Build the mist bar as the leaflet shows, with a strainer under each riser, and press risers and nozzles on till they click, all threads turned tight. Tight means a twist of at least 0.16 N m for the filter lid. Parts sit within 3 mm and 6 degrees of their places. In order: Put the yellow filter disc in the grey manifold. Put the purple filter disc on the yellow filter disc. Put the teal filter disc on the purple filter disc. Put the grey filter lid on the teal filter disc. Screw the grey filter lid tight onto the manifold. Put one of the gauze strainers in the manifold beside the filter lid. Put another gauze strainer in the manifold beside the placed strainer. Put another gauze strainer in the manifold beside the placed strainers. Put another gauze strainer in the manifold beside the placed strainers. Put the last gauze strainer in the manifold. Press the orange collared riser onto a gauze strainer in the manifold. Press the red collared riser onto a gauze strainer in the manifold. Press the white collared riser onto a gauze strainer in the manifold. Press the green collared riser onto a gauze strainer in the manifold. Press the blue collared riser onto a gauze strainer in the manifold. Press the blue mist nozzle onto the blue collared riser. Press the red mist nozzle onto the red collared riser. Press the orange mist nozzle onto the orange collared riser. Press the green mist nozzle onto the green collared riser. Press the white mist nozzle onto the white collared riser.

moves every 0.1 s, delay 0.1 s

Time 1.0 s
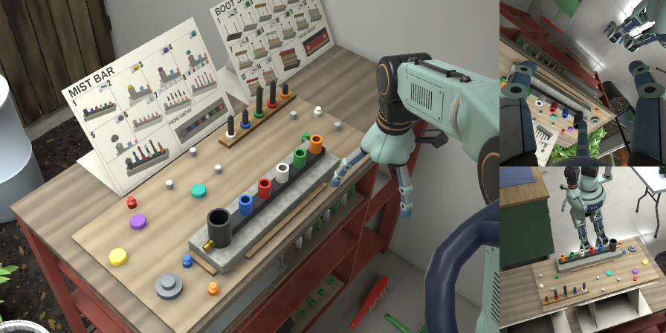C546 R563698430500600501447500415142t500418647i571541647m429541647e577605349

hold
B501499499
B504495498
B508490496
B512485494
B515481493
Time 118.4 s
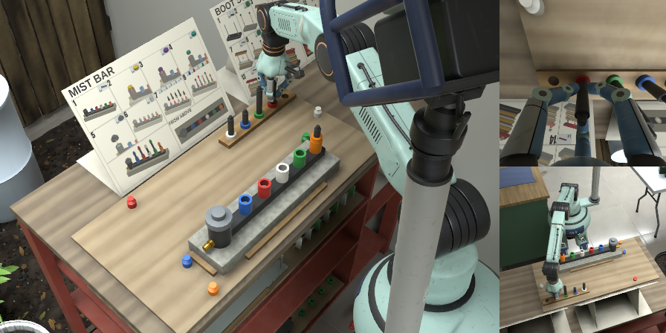C546 R517752561500600500405500469011t500485646i512507646m489506646e549663485

Ri488492493m512493493
hold
R500498500
R500486500
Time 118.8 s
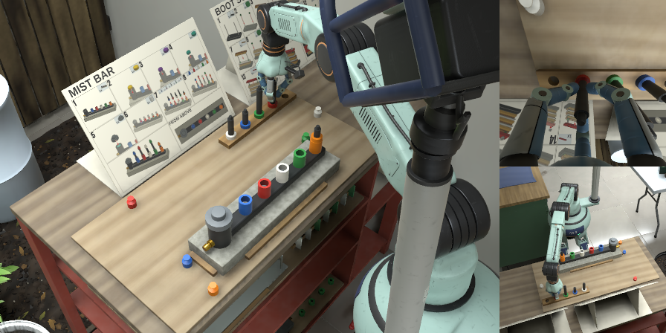C546 R517752561500600500405500469012t500485646i513507646m489506646e549662485

R500472499
R500458496
R500452491
R499452482t500510495i487492493
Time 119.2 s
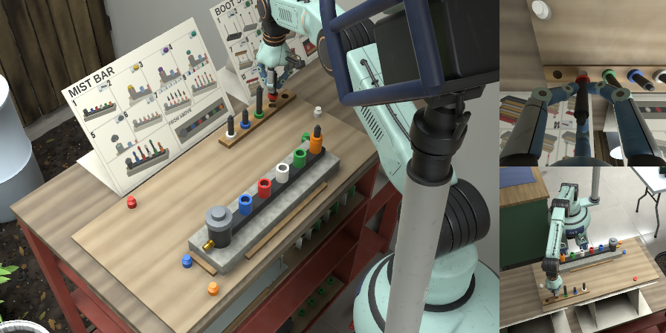C546 R517739560500600501405500469012t500485646i513507646m489506646e551653481

R497459472
R496469461
R496480453t500512494i485491491m514492491
R496489449t500513493i483490490m516491490
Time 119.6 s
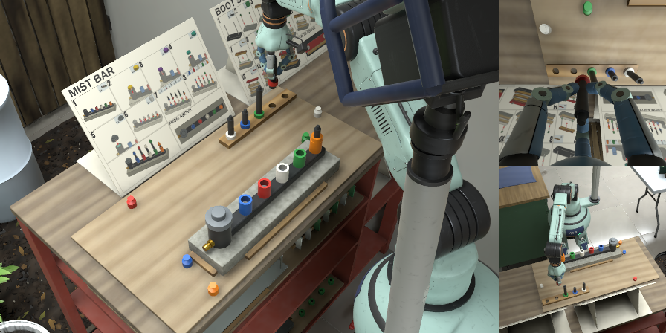C546 R516723546500600501405500469012t500485646i513507646m489506646e552634468

R495494447t500514493i483489489m517490489
R495497447
R495498448
R495498448
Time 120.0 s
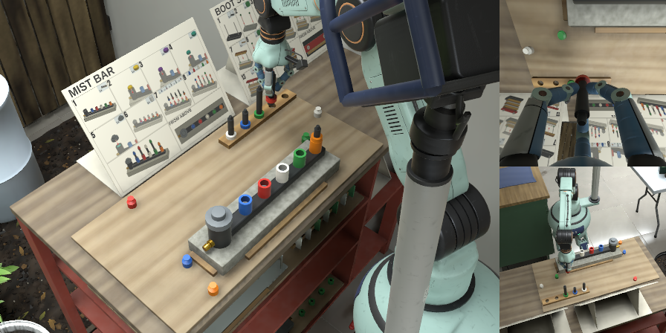C546 R514720523500600501405500469011t500485646i512507646m490506646e554620452

R495498447
R496498447
R496498447
R495498447
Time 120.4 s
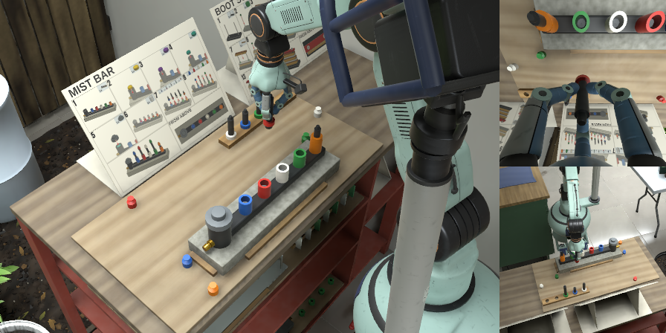C546 R512720500500600501405500469011t500485646i512507646m490506646e558612438

R495498447
R495499447
R495502450
R496506459
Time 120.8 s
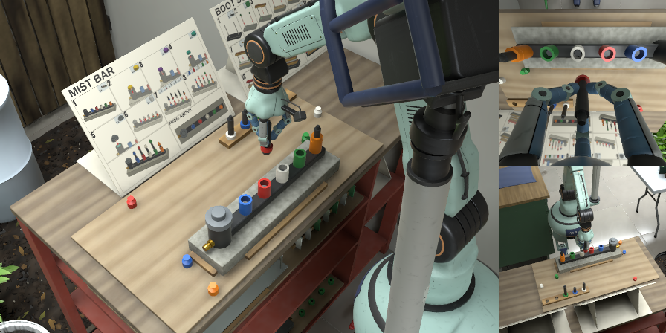C546 R510719477500600501405500469011t500485646i512507646m490506646e562606427

R497509469
R498507484
R499503495t500512494i486490491m513492492
Rt500510495i488491492m511493493
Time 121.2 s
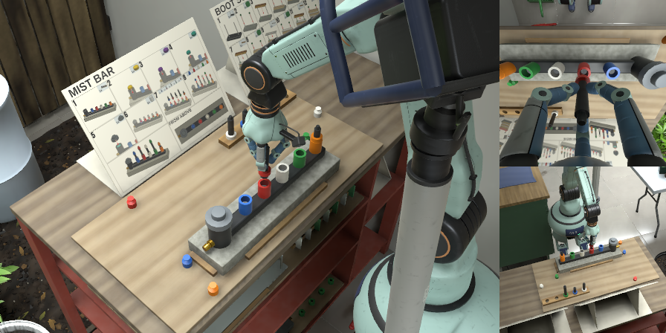C546 R509722466500600501405500469011t500485646i512507646m490506646e563606424

Ri488492493m510493494
R500501500
R500505499499500499500
R500509499499500498500
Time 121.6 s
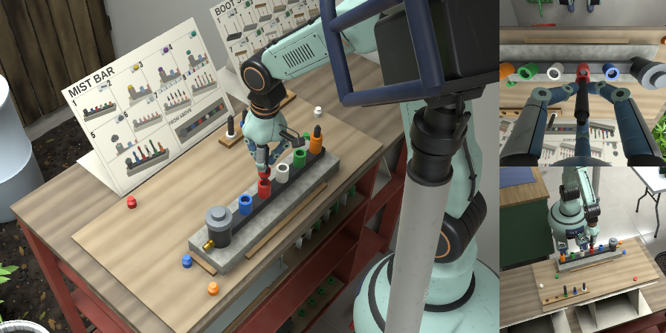C546 R509723466500600500405500469012t500485646i513507646m489506646e562606425

R499509500499500498500
R500508500
R500508500
R500508500
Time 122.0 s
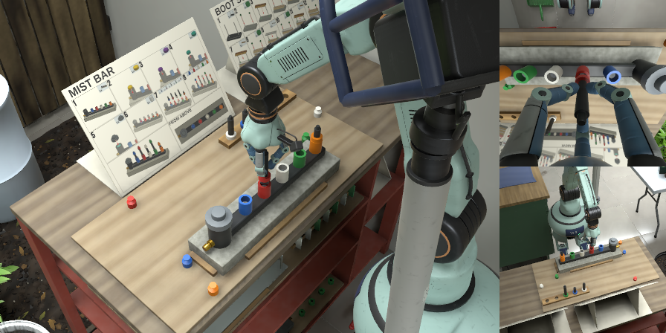C546 R509726466502600499405502469012t500485646i513507646m489506646e560607427

hold
hold
R500500500
hold
R500501500i488491493m512493493
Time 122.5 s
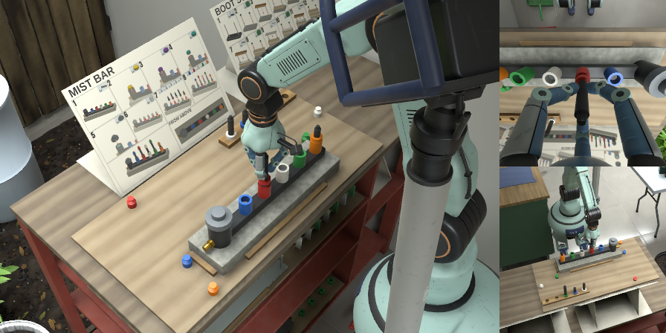C546 R509728466502600499405502469012t500485646i513507646m489506646e559607427

R500504500t501511494i487491492
R500507500
R500509500
R500509500
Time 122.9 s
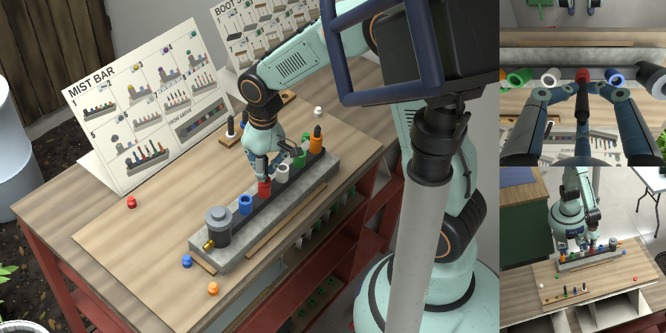C546 R509730466502600499405502469011t500485646i513506646m490505645e558608428

R500512500t501513494i485490491m514492492
R500514500t500514493i481490489m517490489
R500513500t500516492i479489487m519490487
Rm518490489
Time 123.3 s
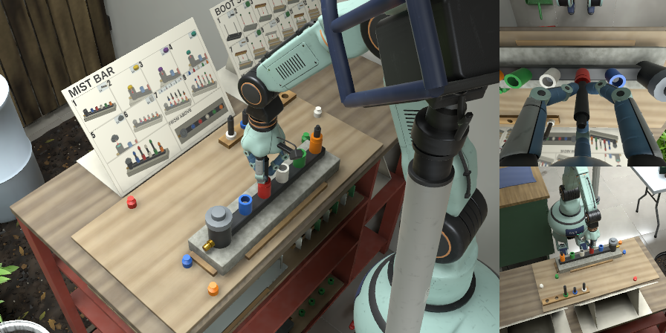C546 R509731466502600499405502469010t500485645i512506645m491505644e557608429

Rm518490489
hold
R500510500
R500503500
R500497500
R500497500
Rt500513494i482491490m516491491
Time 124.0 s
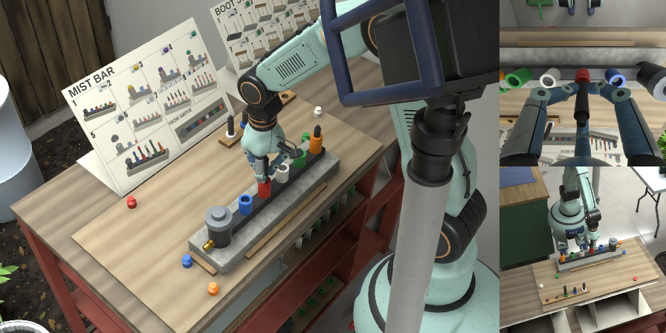C546 R509731466502600499405502469011t500485646i513506646m491505645e558608428

Rt500515493i480489488m517490489
R500498500t500516492i479489487m519489487
Rt500512494i484491491m514492491
Rt500504498i494497497m505497497
Rt500499500i501501500m499501500
Rt500497500i503502500m497502500
Rt500495500i504502500m496502500
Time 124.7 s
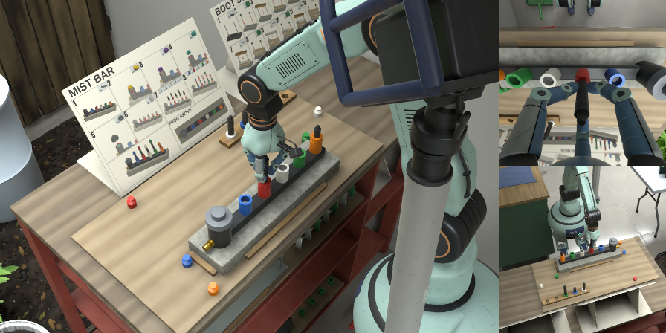C546 R509730466502600499405502469015t500483646i515508647m489506646e558608428

Rt500492500i506504500m491505501
Rt500495500
hold
R500498500
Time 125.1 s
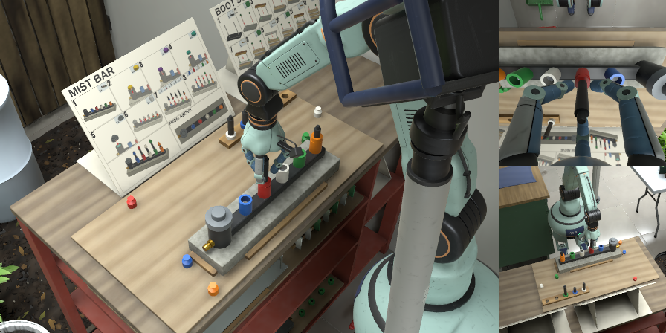C546 R509730466502600499405502469030t500476646i520511646m481511647e558608428

R500486500
R500471500
R501458499
R500452502
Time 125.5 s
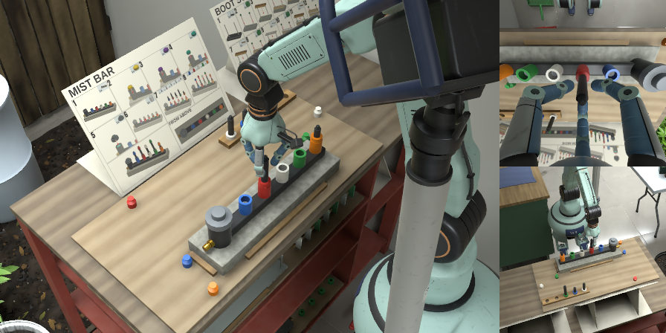C546 R509719466502600499405502469031t500476646i521512647m480511647e564605423

R495458515
R490472529500500500500
R486494540
R485513546
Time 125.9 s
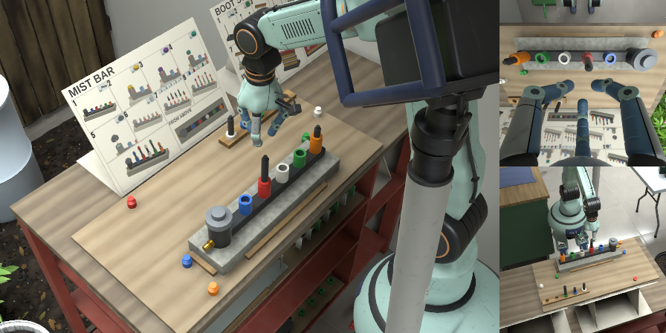C546 R505706476502600499405501469031t500476646i521512647m480511647e563606426

R484523548
R484525547501500501500
R484526546
R484527547
